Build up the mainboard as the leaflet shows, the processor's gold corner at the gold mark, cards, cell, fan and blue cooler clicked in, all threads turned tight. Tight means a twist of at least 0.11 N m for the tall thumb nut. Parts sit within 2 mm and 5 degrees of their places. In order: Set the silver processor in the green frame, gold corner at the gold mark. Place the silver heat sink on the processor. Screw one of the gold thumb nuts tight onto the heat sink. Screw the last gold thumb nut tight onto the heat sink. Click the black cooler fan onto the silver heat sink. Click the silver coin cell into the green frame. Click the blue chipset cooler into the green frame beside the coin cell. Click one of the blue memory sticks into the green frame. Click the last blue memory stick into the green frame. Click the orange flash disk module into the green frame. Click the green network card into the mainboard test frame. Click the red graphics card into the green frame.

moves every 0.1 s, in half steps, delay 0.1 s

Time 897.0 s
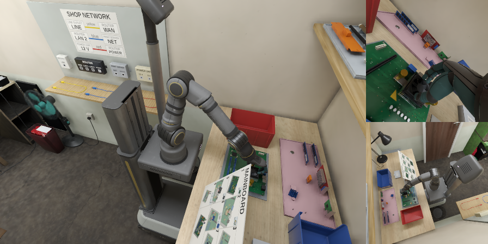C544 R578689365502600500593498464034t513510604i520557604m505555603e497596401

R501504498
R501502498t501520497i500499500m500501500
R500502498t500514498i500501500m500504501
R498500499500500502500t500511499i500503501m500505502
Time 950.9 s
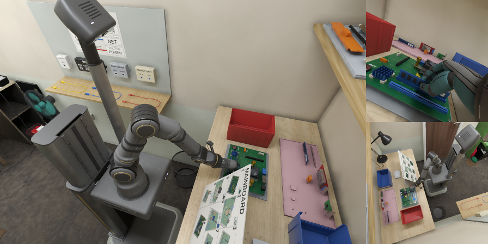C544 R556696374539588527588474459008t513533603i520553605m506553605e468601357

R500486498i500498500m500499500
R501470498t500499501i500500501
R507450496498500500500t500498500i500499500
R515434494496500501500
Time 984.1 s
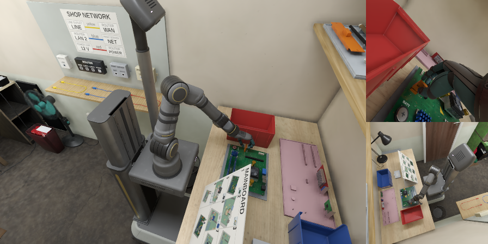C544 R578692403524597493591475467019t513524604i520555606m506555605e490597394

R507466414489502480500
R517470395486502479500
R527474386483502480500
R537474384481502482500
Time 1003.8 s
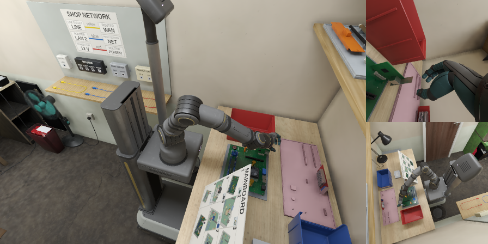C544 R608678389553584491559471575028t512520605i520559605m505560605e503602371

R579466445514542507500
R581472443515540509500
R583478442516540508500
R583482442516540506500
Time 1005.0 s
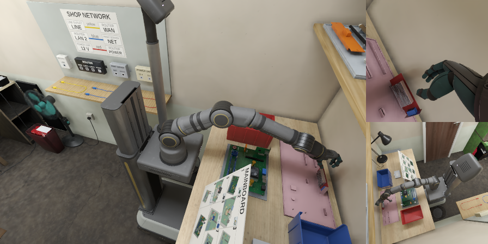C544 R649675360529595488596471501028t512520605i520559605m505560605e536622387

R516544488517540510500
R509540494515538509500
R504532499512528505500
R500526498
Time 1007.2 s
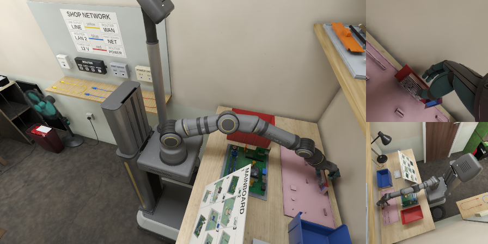C544 R652690358520598494593479471028t512520605i520559605m505560605e545638392

R498522499
R500518500
R500514500
R500510498
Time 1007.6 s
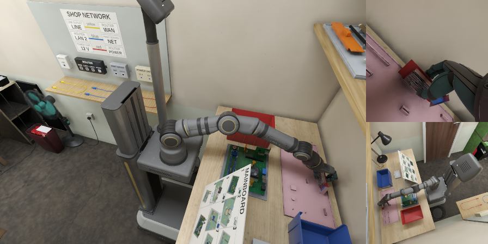C544 R652695358520598493593479471028t512520605i520559605m505560605e545639392

hold
R500502498
hold
Rt500507500i500496500m500494500
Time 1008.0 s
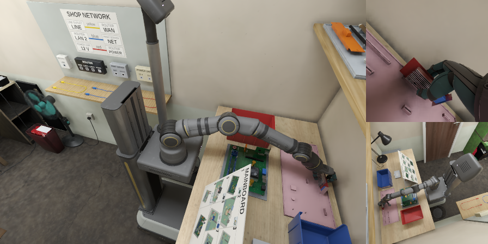C544 R652696357520598494593479471028t512520605i520559605m505560605e545640391

hold
Ri500496500m500494500
Rt500505500i500496500m500494500
Rt500505500i500496500m500494500
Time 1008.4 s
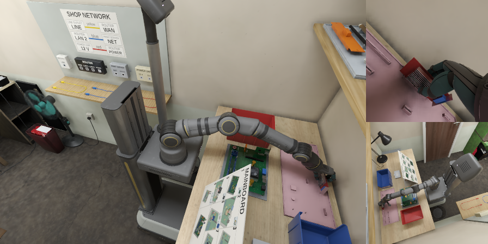C544 R652697357520598493593479471017t512526605i520556605m505554606e545640391

Rt500505500i500496500m500494500
Rt500500499i500495500m500499499
Rt500500499i500495500
Ri500497500
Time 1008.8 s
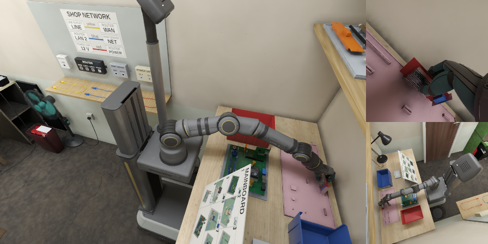C544 R652696358520598493593479471011t512527605i521551605m505550606e545640391

Rt501512497i499497499m500494498
Rt502521493i498494497m499490496
Rt503527489i497490495m499487494
R498490500500498500500i498489495
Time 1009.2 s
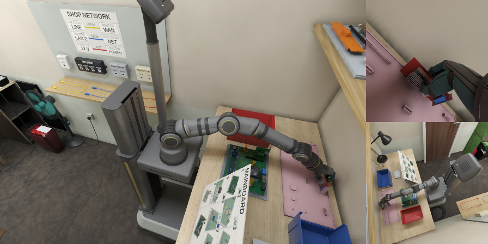C544 R652697358519598494593479471008t512529604i520550605m505550605e545640391

R498472499500494498500t503524490
R498450499499486496500
R496432499499474494500
R486416501496464493500
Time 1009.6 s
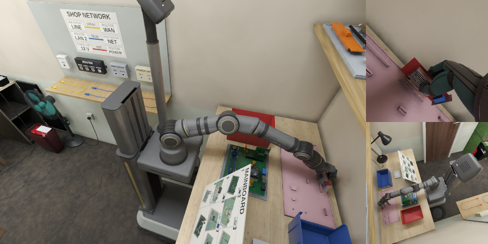C544 R652691358521598494595478476008t512529605i520549605m505549605e544637390

R473402509496458493500
R453400518496456493500e447418476
R431412530494456493500
R413432538495456495500
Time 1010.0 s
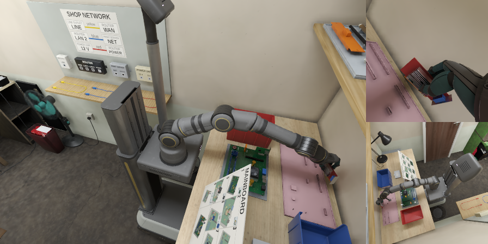C544 R646674360527596498596473503008t512529605i521549605m505549605e538625384

R400450546495456497500
R393468549496456499500
R389480550496456501500
R389490550497456503500
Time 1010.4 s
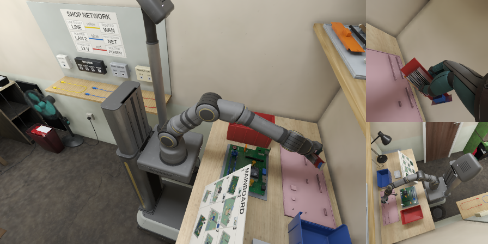C544 R631666367530596501592471527007t512529605i521549605m505549605e522609382

R388498548497456503500
R389506550497456503500
R389514550499456502500
R392524547499456502500
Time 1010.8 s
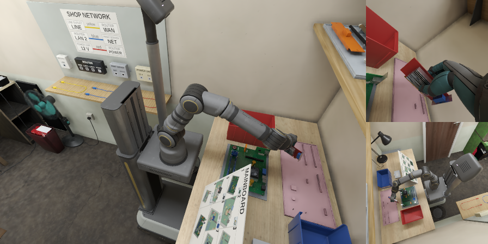C544 R608665378528596507579473555007t512529605i521549605m505549605e508600384

R400536544499456502500
R416550535497458505500
R436562526498458507500
R459566516498456509500
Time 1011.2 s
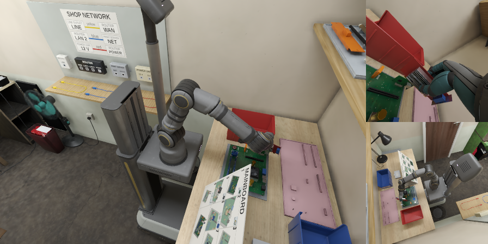C544 R592670386526596511564475573007t512529605i521549605m505549605e501597386

R478564510500456510500
R490554502500460510500
R498542500500464508500
R500528498500474506500
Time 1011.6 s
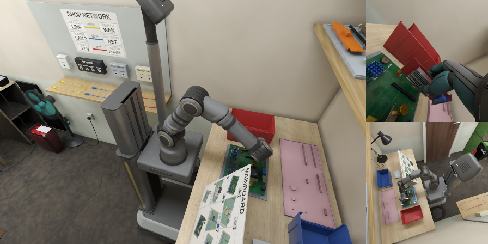C544 R586683388515597517540478589007t512529605i521549605m505549605e508601381

R500518498499486502500
R500512498
R500508500
R500506500
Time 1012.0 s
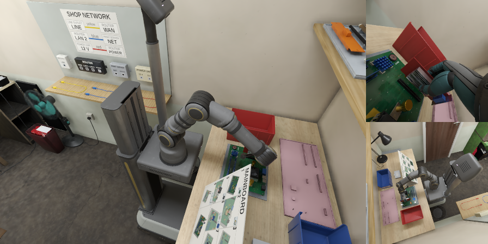C544 R586687388512598517532480593007t512529605i521549605m505549605e513604378

hold
R500502498
hold
hold
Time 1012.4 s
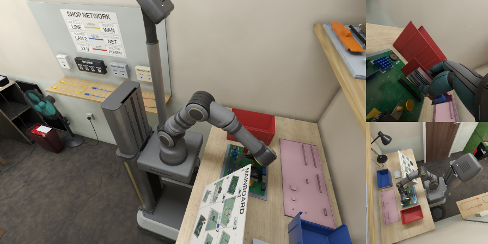C544 R586688388512598517532480592007t512529605i521549605m505549605e513604378

hold
R500500500
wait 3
R502506500492500502500t503525489m499489495
R502512501484500502500
R500512502484500502500
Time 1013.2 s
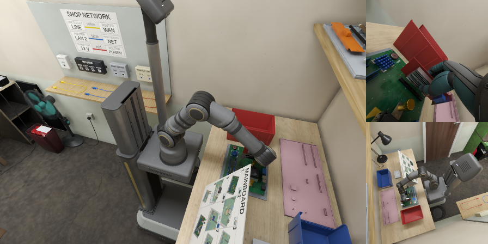C544 R586689388512598515532482593007t512529605i521549605m505549605e514604378

R500510500
R500508498
R500510498
R498510500
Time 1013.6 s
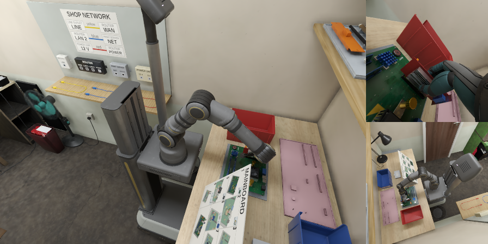C544 R586691388511599509532488594007t512529605i521549605m505549605e514604380

R498508500
hold
hold
hold
R500504500t505534482i497485494m499484492
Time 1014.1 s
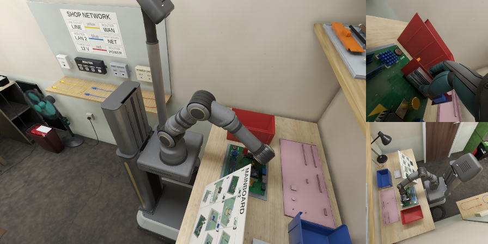C544 R586693389511599509532488594007t512529605i521549605m505549605e514604379

R500510500t506537478i496483492m499482490
R500514500
R500518500i497482492m499481490
R500522500
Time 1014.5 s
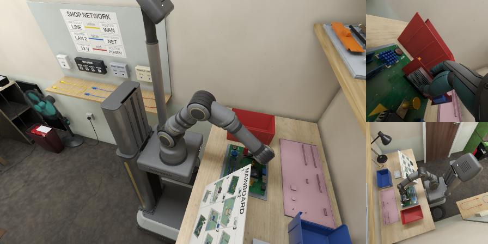C544 R586693389511599509532487594007t511530604i517549604m504549605e515605379

R502528500m499481490
R502532500
R502536501
hold
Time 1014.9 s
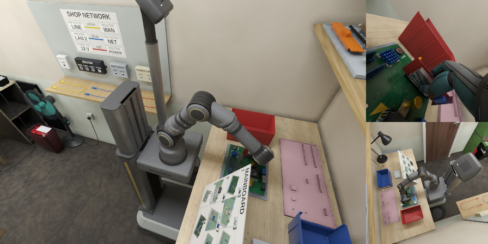C544 R585694388512599509532487594006t511530604i515549604m505549605e515605378

R502534501
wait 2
R500524502
R500514502500500502500
R500506500
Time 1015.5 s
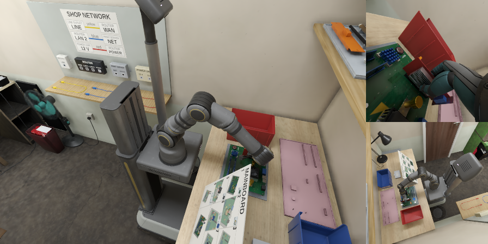C544 R585694388512599509532487594006t511530604i515549604m505549605e515605378

R500500500500500500500
R500496500
R500494500
R500494500
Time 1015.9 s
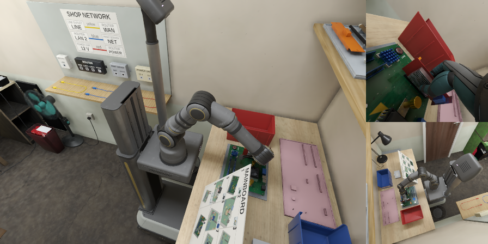C544 R585693388512599509532487594007t511530604i515549604m505549605e514605379

Rm498480489
hold
hold
hold
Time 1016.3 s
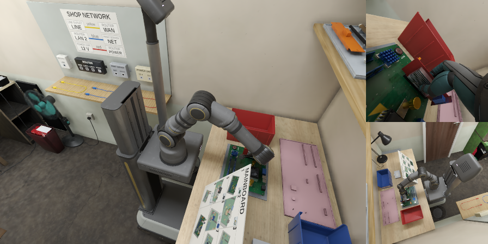C544 R586693389512599509532487594007t511530604i515549605m506549606e514604379

R500498498t505529486i502485494m499485492
Rt501511497i501495499m500494498
Rt500499500i499501500m499500500
Ri499502500m499501500
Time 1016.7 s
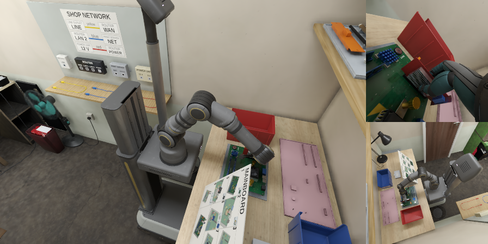C544 R586693389512599509532487594008t512529605i516550605m507550606e514604379

Rt500499499i499502499m499501499
Rt500498499i499502499m500502499
Rt500494500i499506500m500505499
Rt501493500i501507500m500506499
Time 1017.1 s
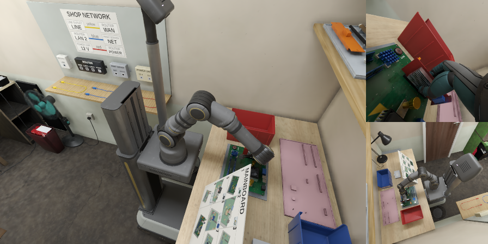C544 R586693389512599509532487594014t511527604i515552605m505553606e514604379

R500500500i502505501m500504500
Ri504502501
R500496500t501500500
R500482500
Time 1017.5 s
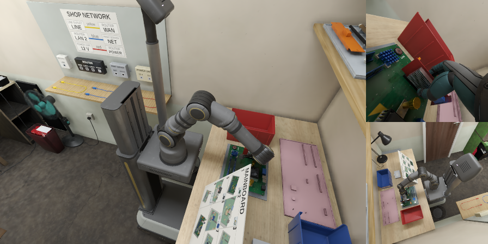C544 R586693389512599509532487594025t512521604i517558605m505558605e514604379

R498462499t500497501i501503500m500503500
R490438500499500496500t500491501i501509500m500509500
R478422501500500492500t500488501i501512500m500512500
R451416504500500484500t500490500
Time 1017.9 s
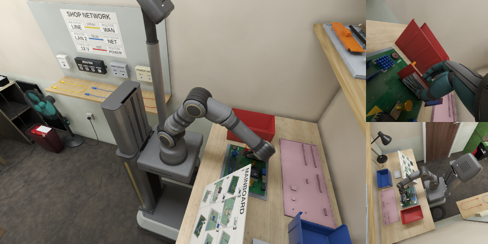C544 R585685389514599509532487594036t512516605i520564606m505564606e511602381

R429418505499500480500
R419426506499500478500
R425438504499500478500
R437450503499500478500
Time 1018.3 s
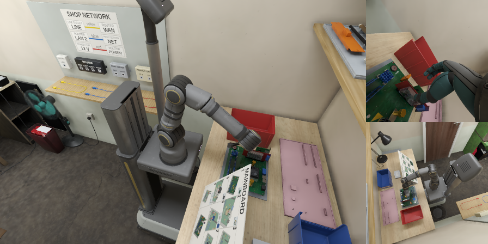C544 R572670390527596508531484594050t512508605i520570606m505570606e495595390

R449460502498498476500
R464470503498498476500
R475478500497498478500
R487488499499500486500
